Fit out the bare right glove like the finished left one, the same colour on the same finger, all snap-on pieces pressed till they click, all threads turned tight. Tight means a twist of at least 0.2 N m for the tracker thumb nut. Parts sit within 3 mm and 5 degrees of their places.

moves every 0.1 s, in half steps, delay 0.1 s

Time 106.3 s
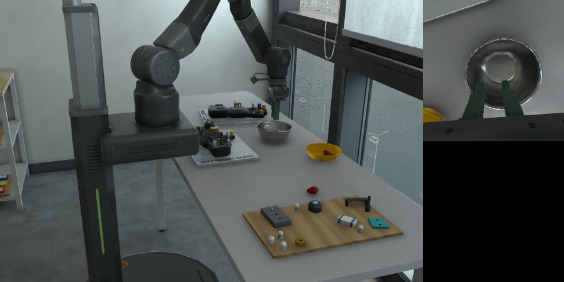C521 R562640665500600501490499599023e517501653

R507500361500504500500
R504502361
R501502362497502500500
R501502362497502500500
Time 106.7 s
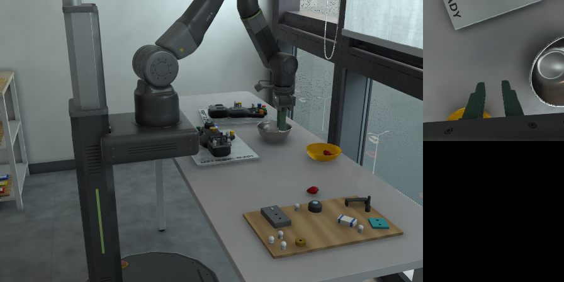C521 R563641632500600500492500600023e525497633

R500502360498504499500
R497502361
R496502362
R495504364499502502500
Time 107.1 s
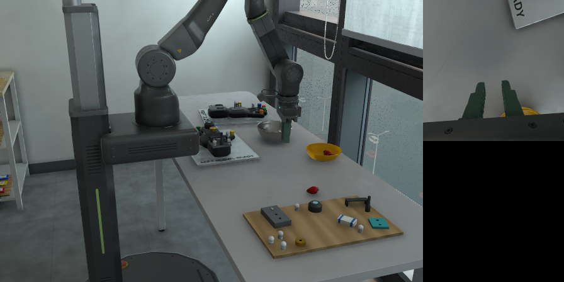C521 R563641606500600500494500600023e529497619

R493504363499504502500
R490504363498504499500
R489506362
R487506363498502499500
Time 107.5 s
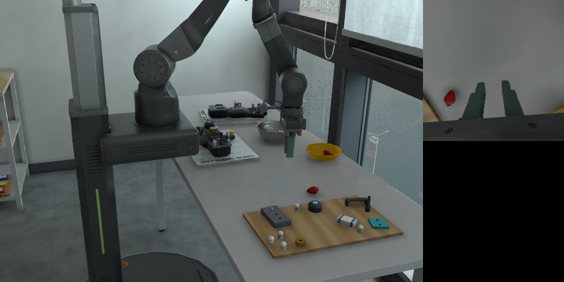C521 R561642577500600501496499600023e532497598

R486506362
R485506364497502500500
R482506364497504500500
R479506364
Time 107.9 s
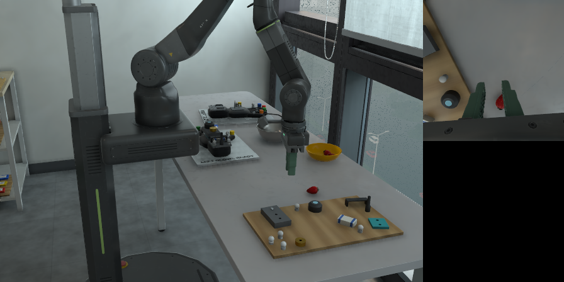C521 R558644548500600500497500600023e531500577

R477506363
R476508365499502502500
R475510366
R472510367498502499500
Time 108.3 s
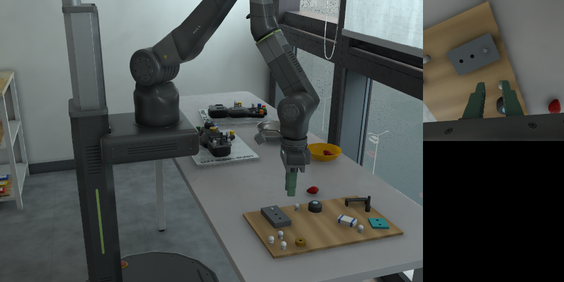C521 R552646515499600500499500600023e526507554

R469510367498504499500
R470512375
R473514388
R476514410
